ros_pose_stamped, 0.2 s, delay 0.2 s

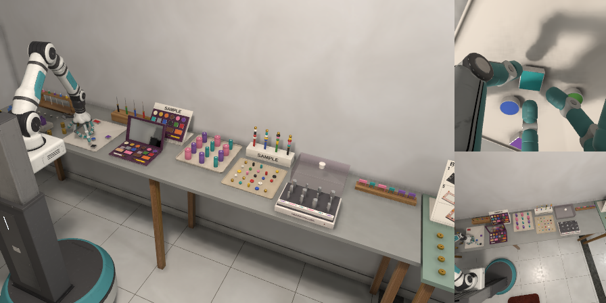R 549 159 40, 0 0 -100, 95 -30 0, 37, tips 0 -27 147, 113 -36 129, 15 21 146, -16 21 147, -113 -37 129. Base. Camera -910 -1374 1219, 78 32 -55, 40 -92 4
pose: {position: {x: 0.5486, y: 0.1592, z: 0.0398}, orientation: {x: -0.807, y: -0.591, z: 0.000, w: 0.001}}
gripper: {position: 0.0368}
thumb: {thumb_x: 0.0000, thumb_y: -0.0268, thumb_z: 0.1471}
index: {index_x: 0.1130, index_y: -0.0365, index_z: 0.1288}
middle: {middle_x: 0.0154, middle_y: 0.0211, middle_z: 0.1462}
ring: {ring_x: -0.0157, ring_y: 0.0210, ring_z: 0.1468}
little: {little_x: -0.1129, little_y: -0.0368, little_z: 0.1291}
base: {forward: 0.0000, left: 0.0000, turn_left: 0.000}

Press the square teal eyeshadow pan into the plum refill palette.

pose: {position: {x: 0.5490, y: 0.1569, z: 0.0397}, orientation: {x: -0.807, y: -0.591, z: 0.000, w: 0.001}}
gripper: {position: 0.0370}
thumb: {thumb_x: 0.0000, thumb_y: -0.0264, thumb_z: 0.1468}
index: {index_x: 0.1124, index_y: -0.0366, index_z: 0.1292}
middle: {middle_x: 0.0155, middle_y: 0.0211, middle_z: 0.1462}
ring: {ring_x: -0.0158, ring_y: 0.0211, ring_z: 0.1465}
little: {little_x: -0.1124, little_y: -0.0361, little_z: 0.1292}
